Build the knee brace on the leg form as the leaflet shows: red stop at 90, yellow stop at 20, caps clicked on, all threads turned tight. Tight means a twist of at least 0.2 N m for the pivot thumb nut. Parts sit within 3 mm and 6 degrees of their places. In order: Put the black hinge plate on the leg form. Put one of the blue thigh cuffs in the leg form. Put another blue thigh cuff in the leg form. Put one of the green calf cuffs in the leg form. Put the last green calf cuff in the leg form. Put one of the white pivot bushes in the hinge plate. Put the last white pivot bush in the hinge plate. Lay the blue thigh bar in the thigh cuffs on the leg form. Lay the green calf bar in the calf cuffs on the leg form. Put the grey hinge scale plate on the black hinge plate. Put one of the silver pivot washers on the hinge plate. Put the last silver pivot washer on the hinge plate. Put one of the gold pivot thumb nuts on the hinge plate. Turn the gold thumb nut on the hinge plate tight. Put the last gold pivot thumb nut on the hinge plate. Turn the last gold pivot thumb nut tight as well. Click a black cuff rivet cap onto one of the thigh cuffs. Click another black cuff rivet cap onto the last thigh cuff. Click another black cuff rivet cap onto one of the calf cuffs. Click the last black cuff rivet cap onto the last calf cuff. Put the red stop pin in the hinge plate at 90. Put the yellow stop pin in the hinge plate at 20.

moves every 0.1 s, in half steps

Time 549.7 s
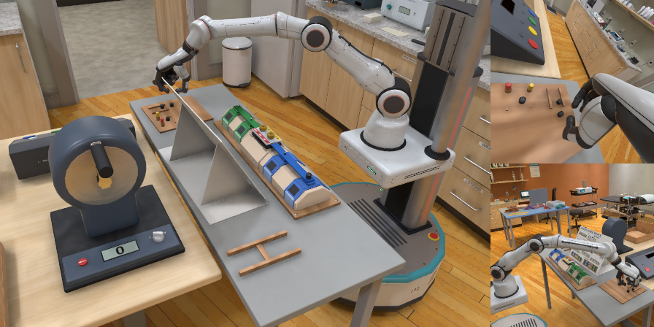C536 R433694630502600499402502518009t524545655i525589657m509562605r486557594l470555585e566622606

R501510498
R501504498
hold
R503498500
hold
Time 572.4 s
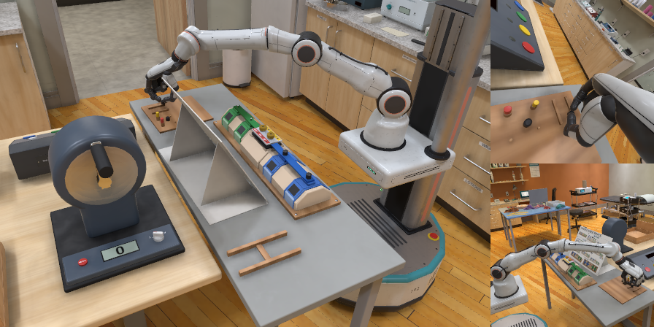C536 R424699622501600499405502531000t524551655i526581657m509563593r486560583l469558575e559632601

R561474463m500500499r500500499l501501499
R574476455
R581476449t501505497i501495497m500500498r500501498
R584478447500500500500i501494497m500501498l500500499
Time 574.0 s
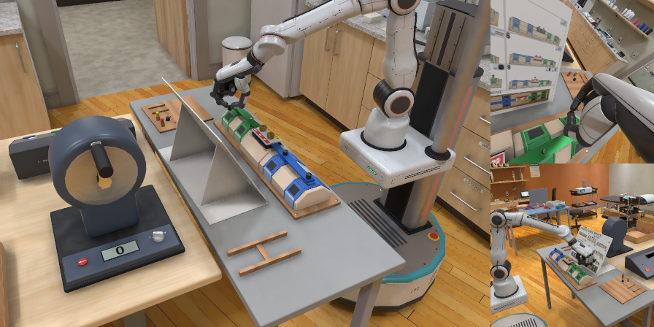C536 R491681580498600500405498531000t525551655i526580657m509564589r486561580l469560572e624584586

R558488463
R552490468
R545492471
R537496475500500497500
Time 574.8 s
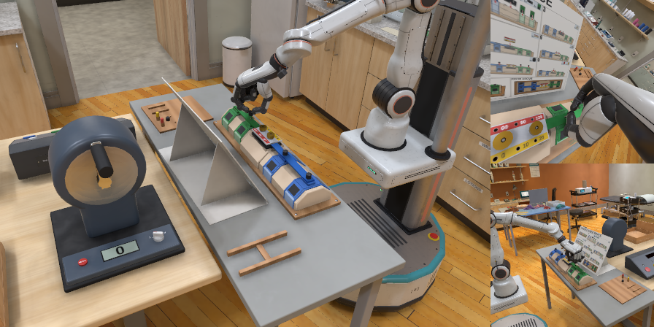C536 R510680568499600500405499531000t525551655i526580657m509564589r486561580l469560572e638583588

R503506500t500505498i501496498
Rt500504498m500500501l500499501
Rm500500502r500499501l501499501
Rr500499502l501499502
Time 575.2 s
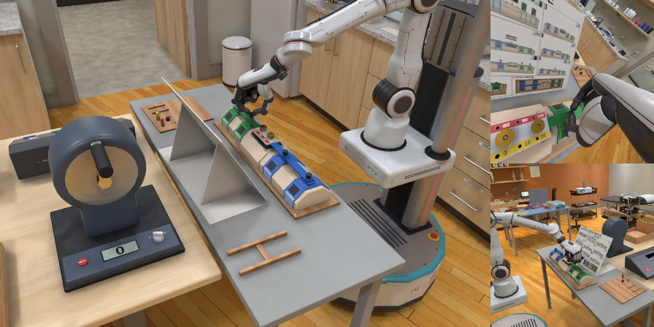C536 R511681568500600500405500531000t524551655i526581657m509564590r486561580l469559573e638583588

R500500500m500499502
hold
hold
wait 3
R499500502
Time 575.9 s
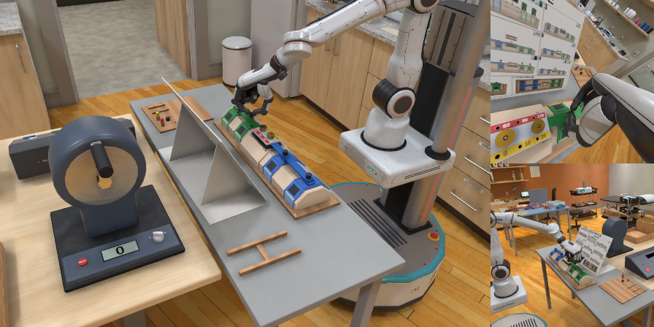C536 R511681568500600500405500531000t524551655i526581657m509563592r486560582l469558574e638583588

hold
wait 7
R502502501
R500506503
R500506503
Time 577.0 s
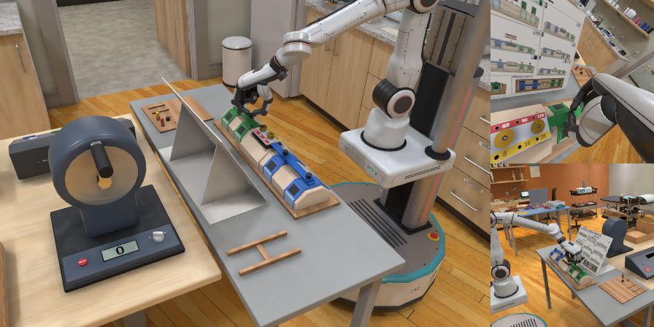C536 R510682568500600500405500531000t524551655i526581657m509563592r486560582l469558574e638583588

R500506500
R500506500
R500508500
hold
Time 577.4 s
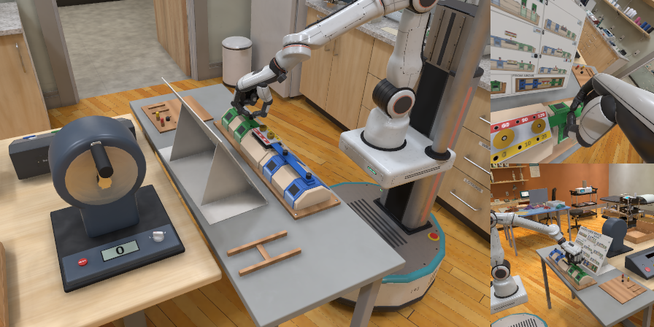C536 R510684568500600500405500531000t524550655i526581657m509563592r486560582l469558574e637583588

hold
hold
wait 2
R502502501t501506498i501494497
R502506501m500501498r500500499l500500499
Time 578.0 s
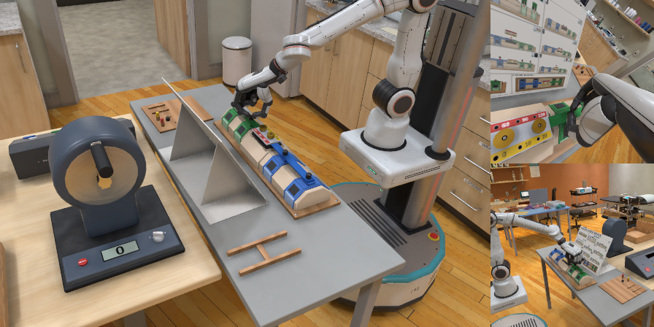C536 R510684568500600500405500531000t525551655i526580657m509563592r486560582l469558574e637583588

R502508501i501493496r500501498l500501499
R502508501t500507497m500501498l500501498
R502510501
R502514501t501509497i502492496
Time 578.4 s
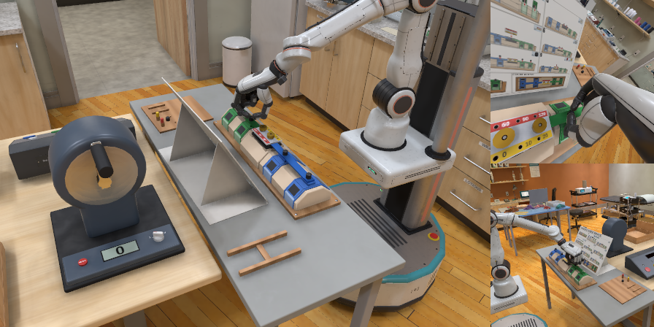C536 R510685568499600500405499531001t524550655i526580657m509564590r486561580l468559572e636582588

R502516501t501510496i502490495m500500499
R500518503t501512496i502489495
Rt501512495i502488493
Rt501514494i502487493
Rr499500499
R502516501
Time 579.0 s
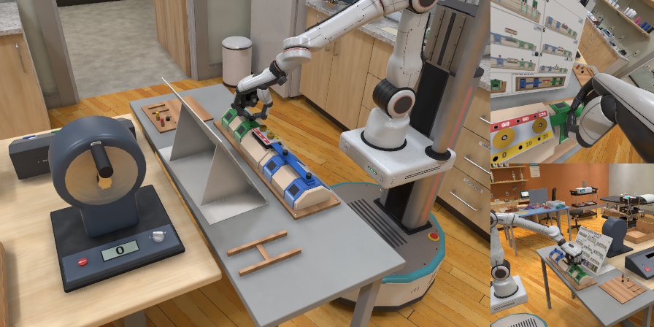C536 R510685568499600500405499531001t524550654i526580656m510564589r486561580l468559572e636583587

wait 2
R502510501
R502504501t501511496i502490495
Rt501504499i501496499
Rt500499500i500501500
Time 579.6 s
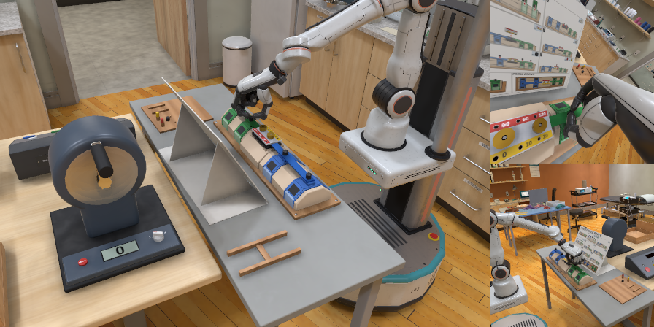C536 R510685568500600500405500531001t524550654i526580657m510564589r485561579l468559572e636583588

Rt500498500
Rt500497500i500503500
Rt500497500
Rt500498500i499503500
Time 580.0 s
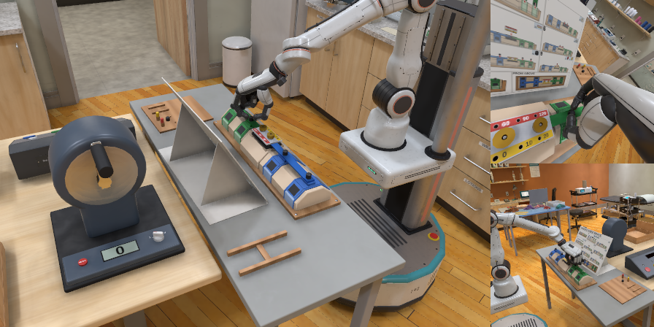C536 R510686568500600500405500531005t524547654i526583657m510564589r485561579l468559572e636583587

Ri499501500
Rt500501500i499503500m500499506r500498505l501498504
Rt500501501m500499508
R499494502t500499501i500503500m499500508r501496506l501497508
R496478502i500502500m499500508r500498507l501499505
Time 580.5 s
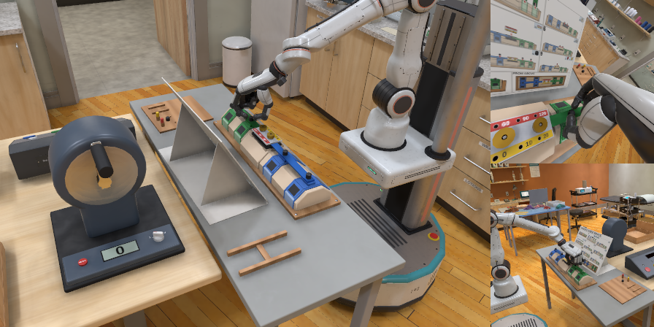C536 R510686568500600500405500531007t524547654i525587657m509563597r486558585l469557577e636583587

R488462506m500500503r500499506l501500504
R466462517499492502500t500499500m500500503r500501505l501500502
R437472529499482502500m500500503r500500503l500500502
R417492537499476502500r500500503l500500502
